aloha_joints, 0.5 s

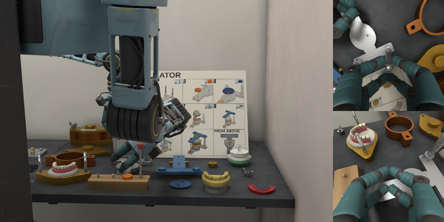R joints 1 -6 -26 81 44 -82 1, 312 96 40, -25 70 -66, 94 34 0, 0, tips 19 -5 131, 19 8 130, -19 6 129, -19 -7 129. L joints 54 51 -85 108 -119 76 158, 400 192 92, 0 0 -100, -15 99 0, 8, tips 19 12 130, 19 -12 130, -19 -6 130, -19 4 130. Torso joints 875. Base. Camera -428 -743 398, 73 65 -19, 66 -75 -1
[0.944, 0.883, -1.475, 1.880, -2.076, 1.327, 2.764, 0.07, 0.019, 0.012, 0.130, 0.019, -0.012, 0.130, -0.019, -0.006, 0.130, -0.019, 0.004, 0.130, 0.014, -0.104, -0.448, 1.421, 0.763, -1.424, 0.011, 0.00, 0.019, -0.005, 0.131, 0.019, 0.008, 0.130, -0.019, 0.006, 0.129, -0.019, -0.007, 0.129, 0.875, 0.000, 0.000, 0.000]

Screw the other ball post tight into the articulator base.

[1.061, 0.854, -1.617, 1.901, -2.043, 1.284, 1.854, 0.00, 0.019, -0.001, 0.125, 0.019, 0.008, 0.120, -0.019, 0.014, 0.119, -0.019, -0.016, 0.118, 0.015, -0.105, -0.448, 1.406, 0.762, -1.417, 0.003, 0.00, 0.019, -0.004, 0.130, 0.019, 0.004, 0.129, -0.019, 0.005, 0.128, -0.019, -0.006, 0.129, 0.873, 0.000, 0.000, 0.000]
